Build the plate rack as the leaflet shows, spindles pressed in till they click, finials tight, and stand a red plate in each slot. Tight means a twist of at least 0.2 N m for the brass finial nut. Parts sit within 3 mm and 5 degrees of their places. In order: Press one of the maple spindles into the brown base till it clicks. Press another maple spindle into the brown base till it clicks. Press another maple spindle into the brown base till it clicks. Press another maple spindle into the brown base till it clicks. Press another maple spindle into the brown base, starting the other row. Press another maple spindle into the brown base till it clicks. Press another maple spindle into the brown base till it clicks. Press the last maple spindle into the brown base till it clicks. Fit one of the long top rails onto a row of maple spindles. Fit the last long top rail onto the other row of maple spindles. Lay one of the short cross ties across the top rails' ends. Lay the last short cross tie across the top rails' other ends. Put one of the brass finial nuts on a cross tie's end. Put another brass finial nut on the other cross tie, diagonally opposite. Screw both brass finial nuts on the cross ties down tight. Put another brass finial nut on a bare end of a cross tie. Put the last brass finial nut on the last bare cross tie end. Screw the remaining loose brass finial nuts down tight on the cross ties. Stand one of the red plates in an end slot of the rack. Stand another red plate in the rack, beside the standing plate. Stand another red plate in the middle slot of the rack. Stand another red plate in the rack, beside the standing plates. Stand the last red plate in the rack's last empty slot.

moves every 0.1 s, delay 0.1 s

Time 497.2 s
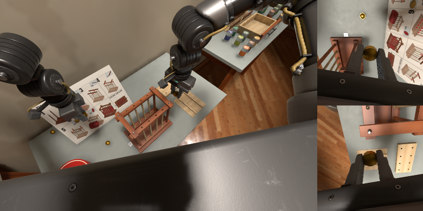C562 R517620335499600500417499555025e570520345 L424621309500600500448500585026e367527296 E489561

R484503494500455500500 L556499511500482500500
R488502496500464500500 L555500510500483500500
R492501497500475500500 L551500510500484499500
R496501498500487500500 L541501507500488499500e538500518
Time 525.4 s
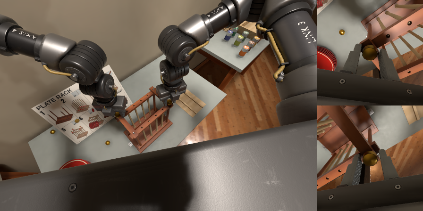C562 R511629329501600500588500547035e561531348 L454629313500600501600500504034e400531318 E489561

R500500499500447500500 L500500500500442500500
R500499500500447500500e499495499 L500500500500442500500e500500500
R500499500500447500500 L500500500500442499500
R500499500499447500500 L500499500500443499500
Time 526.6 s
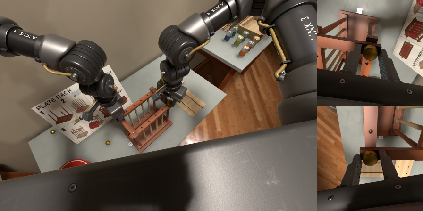C562 R511629329500600500414500552035e559527348 L454629313500600500432500573034e400533318 E489561

hold
L500500500500500500500
R500500500500501500466 L500500500500500500466
hold
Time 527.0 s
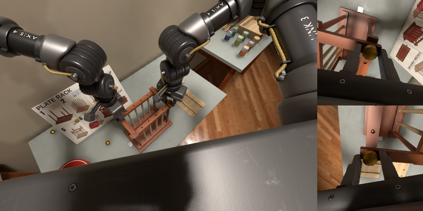C562 R511629329500600500412500547035e559527347 L454629313500600500428500569034e400533318 E489561

hold
hold
hold
hold
R500500500500511500500 L500500499500512500500
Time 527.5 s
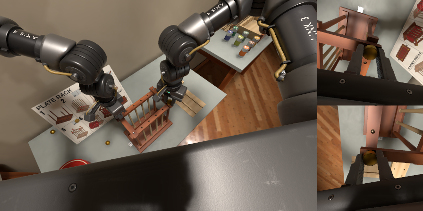C562 R511629329500600500412500547025e559527348 L454629313500600500428500569025e400533318 E489561

R500500500500532500500 L500500499500532500500
R500500500500548500500e500501500 L500500499500548500500e500497500
R500500500500555500500 L500500500500555500500
R500500500500555500500 L500500500500555500500
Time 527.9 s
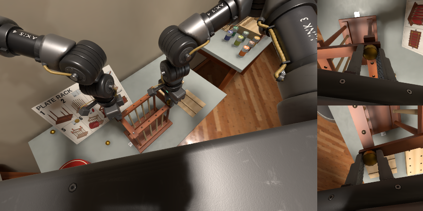C562 R511629329500600500443500582025e559528348 L454629313500600500468500595025e400533318 E489561

R500500500500555500500 L500500500500555500500
R500499500500555500500e500502500 L499500500500555500500e501497499
R500499500500555500500 L499499500501555500500
R500499500500554500500 L500499500501554501500
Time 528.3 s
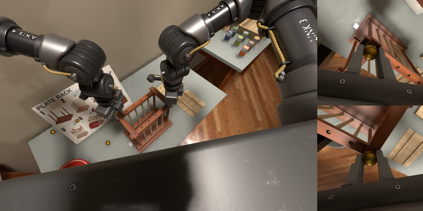C562 R511629329500600500518500598025e560529348 L454629313501600500544500590025e400532318 E489561

R500499500500555500500 L500500500500555501500
R500499500500556500500e500501500 L500500500500556501500e502497501
R500499500500555500500 L500499500500555500500
R500499500500555500500 L500499500500555500500
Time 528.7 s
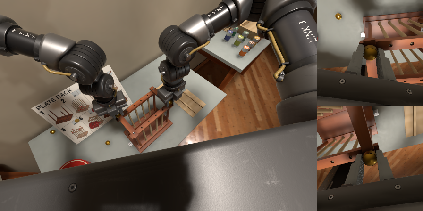C562 R511629329500600500582500557025e561531348 L454629313500600500595500532025e400532318 E489561

R500499500500555500500 L500499500500555500500
R500499500500556500500e499501500 L500499500501556500500e502496499
R500499500500555500500 L500499500501555500500
R500499500500555500500 L500499500501554500500
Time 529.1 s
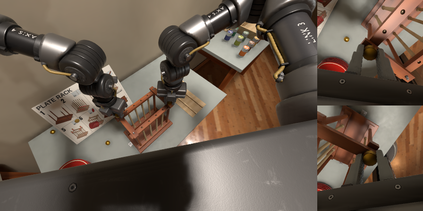C562 R511629329500600500599500483025e561532348 L454629313501600500590500456025e400531318 E489561

R500499500500555500500 L500499500500555501500
R500499500500555500500 L500499500501556501500
R500499500500555500500e501500500 L500499500501555500500e502496500
R500499500500555500500 L500499500500555500500
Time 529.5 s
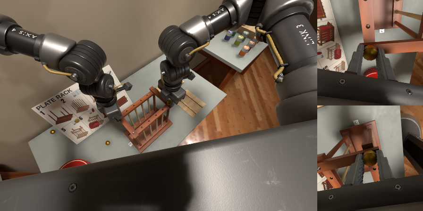C562 R511629329500600500558500419025e562534349 L454629313500600500534500406025e401531318 E489561

R500499500500555500500 L500499500500555500500
R500499500500555500500 L500499500501555500500
R500499500500555500500e501501501 L500499500501555500500e502497499
R500499500500549500500 L500499500501549500500
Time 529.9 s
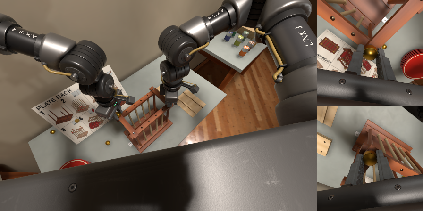C562 R511629329500600500485500401025e562535349 L454629313500600500458500409025e401530318 E489561

R500499500500538500500 L500499500500537500500
R500499500500525500500 L500499500500524500500
L500499500500513500500
hold
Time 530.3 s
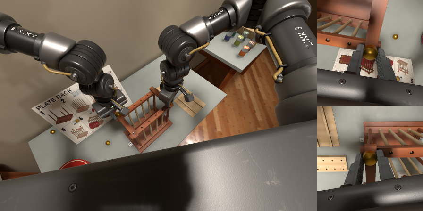C562 R511629329500600500442500418026e562536349 L454629313500600500422500437026e401530318 E489561

hold
L500499499500501500510
L500499499500501500509
hold
hold
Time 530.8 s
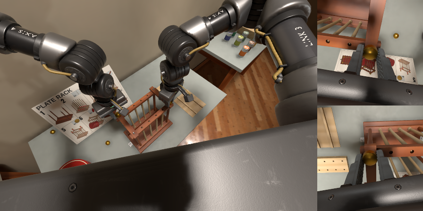C562 R511629329500600500442500419026e562536349 L454629313500600500421500438031e401529318 E489561

L501500500500497500500
L501500500500480500500
L500500500500462500500
L500500500500452500500e500499500
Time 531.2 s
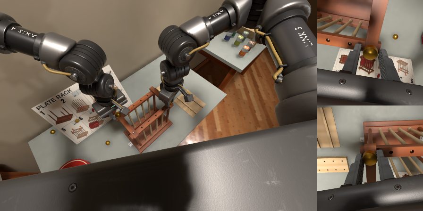C562 R511629329500600500442500419026e562536349 L454629313500600500428500431035e401530318 E489561

L500500500500450500500
L500500500500449500500
L500500499500450500500
L500500499500450500500e500500500
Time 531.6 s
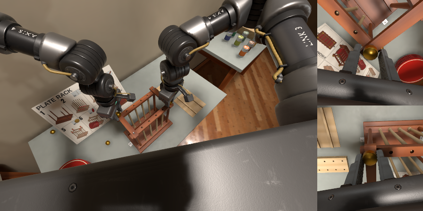C562 R511629329500600500442500419026e562536349 L454629313500600500489500401035e401530318 E489561

L501499500500450500500
L501499500500451500500
L500500500500452500500
L500500499500459500500
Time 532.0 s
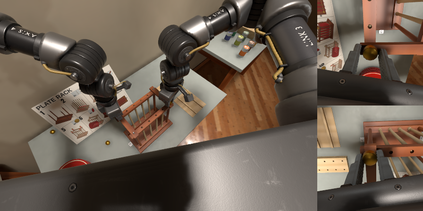C562 R511628329500600500442500419026e562535349 L454628313500600500556500417035e401530318 E489561

L500500500500471500500e501498500
L500500500500484500500
hold
hold
